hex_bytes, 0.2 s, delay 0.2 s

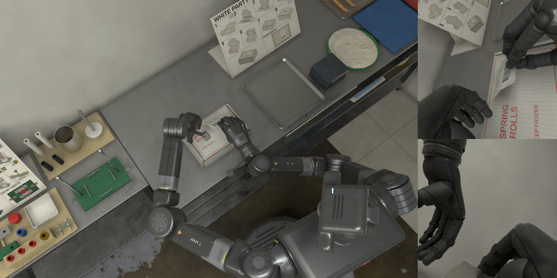R -16 1272 625, -50 50 70, -22 -86 45, 0, tips 15 40 124, 20 50 125, 4 51 125, -12 47 121, -28 49 109. L -122 1290 596, -3 99 -10, -33 -10 -94, 52, tips 15 -14 124, 21 -80 126, 4 -80 126, -12 -81 122, -27 -83 109. Base. Camera 2261, -5 91 40, 100 5 0

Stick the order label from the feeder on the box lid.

7A979E851800800800FFF80080080080080080080080080080080080080080080080080080080080080076D800800800800800800800800800800800800800800800800800800
